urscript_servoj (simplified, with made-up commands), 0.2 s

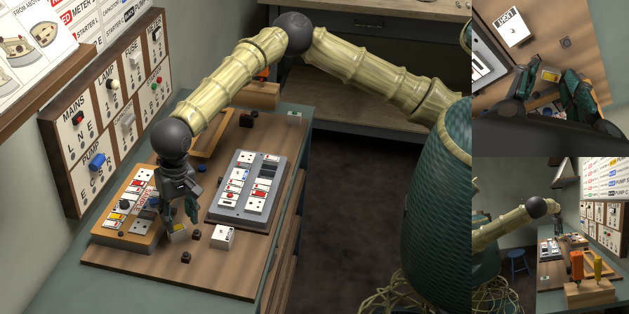R joints 112 6 76 84 -66 -82 -61, 715 214 100, 0 0 -100, 70 71 0, 49. Torso joints 467. Camera 329 1011 965, 23 -75 -62, -96 -29 -1
servoj([1.9626, 0.0992, 1.3333, 1.4743, -1.1555, -1.4238, -1.0687])
rq_move(144)
set_torso([0.467])

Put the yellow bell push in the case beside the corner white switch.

servoj([1.9581, 0.0932, 1.3327, 1.4660, -1.1599, -1.4164, -1.0845])
